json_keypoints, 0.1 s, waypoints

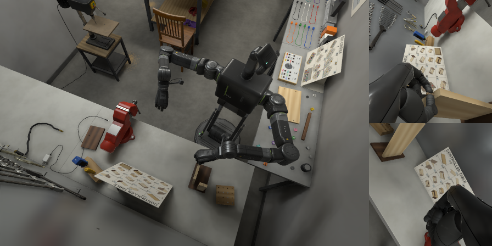R 397 -332 332, 10 -14 -98, 82 58 0, 0, tips 21 44 80, 18 47 124, 6 44 74, -10 40 66, -23 39 60. L 537 39 289, 31 -1 -95, -41 90 -14, 0, tips 17 -38 105, 19 -53 108, 7 -45 63, -10 -43 56, -22 -42 51. Base. Camera 785 110 1380, -33 -24 -91, -57 82 -1
{"right": {"points": [384.8, -314.6, 450.5, 388.9, -337.3, 332.3, 405.3, -325.8, 332.4], "thumb": [21.1, 44.2, 80.3], "index": [17.5, 46.9, 124.2], "middle": [5.8, 43.7, 74.5], "ring": [-10.2, 39.9, 66.0], "little": [-22.6, 39.2, 60.1]}, "left": {"points": [500.1, 39.9, 402.7, 533.2, 48.1, 287.2, 541.5, 30.1, 290.0], "thumb": [17.0, -37.7, 105.4], "index": [18.9, -53.1, 108.1], "middle": [6.6, -45.4, 62.9], "ring": [-9.9, -43.3, 56.1], "little": [-21.9, -41.5, 50.8]}, "base": [0.0, 0.0, 0.000]}

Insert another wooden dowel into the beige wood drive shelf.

{"right": {"points": [385.4, -315.1, 449.9, 389.5, -337.5, 331.7, 405.8, -325.9, 331.7], "thumb": [21.7, 43.6, 80.6], "index": [17.3, 47.5, 125.3], "middle": [5.8, 43.7, 74.4], "ring": [-10.3, 39.9, 65.9], "little": [-22.4, 39.3, 60.5]}, "left": {"points": [502.4, 38.7, 397.1, 532.9, 48.2, 281.1, 541.2, 30.2, 283.5], "thumb": [21.5, -62.3, 87.9], "index": [24.1, -29.7, 89.1], "ring": [-10.1, -42.6, 55.7], "little": [-21.6, -41.5, 50.7]}, "base": [-0.7, 0.5, 0.000]}
